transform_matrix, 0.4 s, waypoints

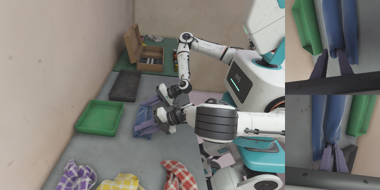R 538 -104 25, 81 1 -59, 59 0 81, 7. L 541 100 29, 81 1 -59, -59 -1 -81, 26. Base. Camera 484 626 624, 7 -81 -58, -99 -12 4
right matrix: -0.009 0.590 0.808 0.538 1.000 0.003 0.009 -0.104 0.003 0.808 -0.590 0.025; gripper: 0.007
left matrix: 0.011 -0.587 0.810 0.541 -1.000 -0.007 0.008 0.100 0.001 -0.810 -0.587 0.029; gripper: 0.026
base: 0.000 0.000 0.000

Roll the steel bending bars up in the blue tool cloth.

right matrix: -0.009 0.588 0.809 0.538 1.000 0.002 0.009 -0.104 0.003 0.809 -0.588 0.026; gripper: 0.006
left matrix: 0.012 -0.587 0.809 0.542 -1.000 -0.007 0.009 0.110 0.000 -0.809 -0.587 0.033
